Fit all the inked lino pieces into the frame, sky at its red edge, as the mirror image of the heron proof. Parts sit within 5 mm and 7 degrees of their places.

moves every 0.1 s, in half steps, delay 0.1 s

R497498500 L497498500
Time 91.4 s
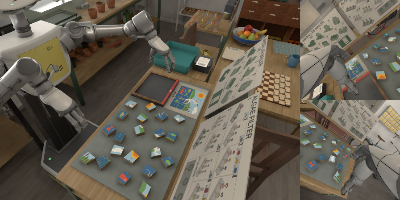C544 R421643369500600500586500449104t509490633i525612635m507613635r489613631e349612313 L509639455500600500414500551104t509510633i525388635m506387635r489387631e476631546

R497494500 L497494500
R497482500e500484500 L499480502e501484496
R499464502e502468501 L499464502e500466497
R499448502e503454500 L496448502e501454496
R496442502e503452500 L496442502e502450494
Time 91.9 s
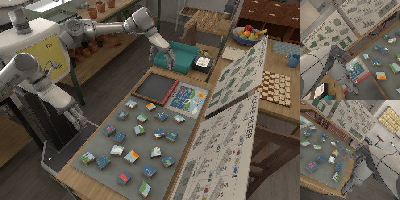C544 R421636369500600500586500449104t509490633i525612635m507613635r489613631e350606314 L509633455500600500414500551104t509510633i525388635m506387635r489387631e476624546

R497442500e502450501 L497442500e502450494
R497450500e500456500 L497450500e501454496
R497454500e500458500 L497454500e501456496
R497458500e500458500 L497456500e501458496
R499466502e500462500 L497464500e498464499
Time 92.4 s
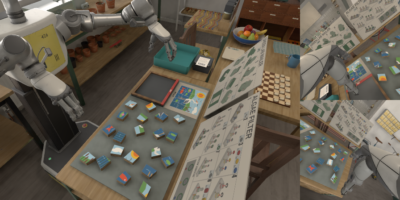C544 R421623369500600500586500449104t509490633i525612635m507613635r489613631e350594314 L509620455500600500414500551104t509510633i525388635m506387635r489387631e476612546

R499480502 L497480500e499480502
hold
R497500500
hold
hold
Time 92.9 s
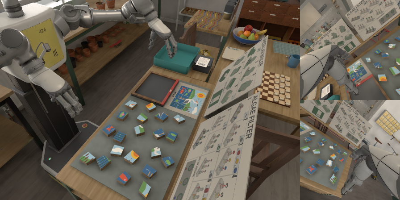C544 R421621369500600500586500449104t509490633i525612635m507613635r489613631e349591313 L509618455500600500414500551104t509510633i525388635m506387635r489387631e476609546

hold
B503495501
B510484504
B518470507
B524458509
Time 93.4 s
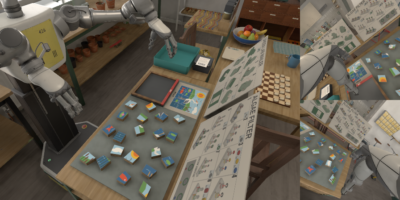C544 R422620365500600499587500450104t509490633i525612635m507613635r489613631e351591306 L510618452500600499413500550104t509510633i525388635m506387635r489387631e476609540

L497498485 B529451511
B531448512
B530450511
B526456510
B521465508
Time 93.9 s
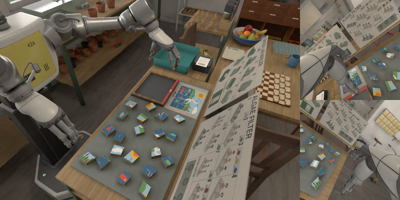C544 R426621336500600500588500453104t509490633i525612635m507613635r489613631e358590278 L510618426500600500412500547104t509510633i525388635m506387635r489387631e473609517

B514477505
hold
hold
hold
hold
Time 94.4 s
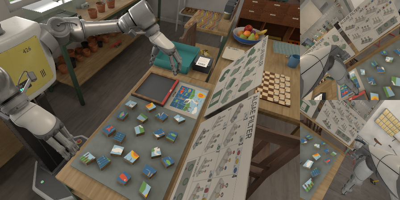C544 R427621331500600500589500454104t509490633i525612635m507613635r489613631e360590271 L511618422500600500411500546104t509510633i525388635m506387635r489387631e472609511

hold
hold
hold
hold
hold
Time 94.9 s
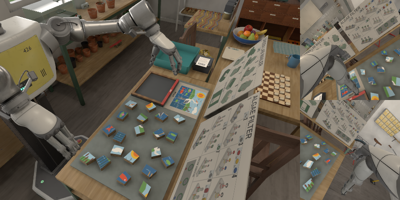C544 R428621330500600500589500454104t509490633i525612635m507613635r489613631e359590271 L511618421500600500411500546104t509510633i525388635m506387635r489387631e472609511

hold
hold
Li499500500m500502500
Li497500500m499521498r499511501
Li494500500m498547484r499545493
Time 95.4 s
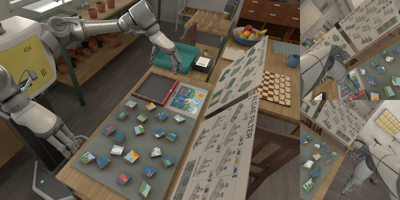C544 R428621331500600500589500454104t509490633i525612635m507613635r489613631e359590271 L511618422500600500411500546104t509510633i524387635m506392635r488389632e472609511

Li493500500m500559458r500564468
Lm501543453r501555443
Li497500500m502519466r502526448
hold
Lm500502493
